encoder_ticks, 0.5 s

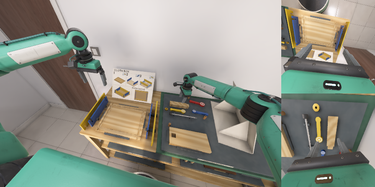R joints 83 22 -100 55 -88 76 -70, 759 -204 134, -1 -1 -100, 97 23 -1, 62. L joints 121 67 -105 115 106 -98 47, 490 357 413, 0 0 -100, 0 100 0, 110. Torso joints 724. Base. Camera 137 19 720, 71 16 -69, 22 -98 0
2993,2300,908,2674,1046,2917,1252,62,3424,2812,856,3352,3259,938,2583,110,724,0,0,2048

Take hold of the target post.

2946,2256,910,2567,1044,2878,1343,62,3424,2812,856,3352,3259,938,2583,110,724,0,0,2048
